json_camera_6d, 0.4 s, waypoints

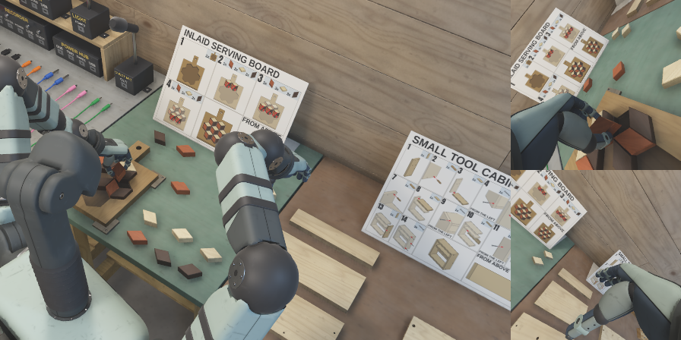R 52 31 1086, -10 67 73, 67 -49 55, 81, tips 13 -10 103, 18 89 104, 3 90 105, -11 90 102. L -362 -1 1422, -9 67 73, -76 43 -49, 15, tips 13 -20 104, 13 -58 105, 6 -38 53, -9 -36 47. Base. Camera 1145, 10 -67 -73
{"right": {"position": [0.052, 0.031, 1.086], "rotation": [-0.734, -0.548, 0.401, 0.671, -0.494, 0.553], "gripper": 0.081, "thumb": [0.013, -0.010, 0.103], "index": [0.018, 0.089, 0.104], "middle": [0.003, 0.090, 0.105], "ring": [-0.011, 0.090, 0.102]}, "left": {"position": [-0.362, -0.001, 1.422], "rotation": [0.646, 0.601, -0.471, -0.758, 0.432, -0.488], "gripper": 0.015, "thumb": [0.013, -0.020, 0.104], "index": [0.013, -0.058, 0.105], "middle": [0.006, -0.038, 0.053], "ring": [-0.009, -0.036, 0.047]}, "base": [0.000, 0.000, 0.000]}

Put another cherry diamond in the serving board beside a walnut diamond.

{"right": {"position": [0.052, 0.031, 1.086], "rotation": [-0.734, -0.549, 0.400, 0.671, -0.495, 0.552], "gripper": 0.081, "thumb": [0.013, -0.010, 0.103], "index": [0.018, 0.089, 0.104], "middle": [0.003, 0.090, 0.105], "ring": [-0.011, 0.090, 0.102]}, "left": {"position": [-0.427, 0.000, 1.423], "rotation": [0.478, 0.677, -0.559, -0.873, 0.296, -0.389], "gripper": 0.000, "thumb": [0.014, -0.034, 0.100], "index": [0.015, -0.045, 0.101], "middle": [0.006, -0.038, 0.053], "ring": [-0.009, -0.036, 0.047]}, "base": [0.000, 0.000, 0.000]}
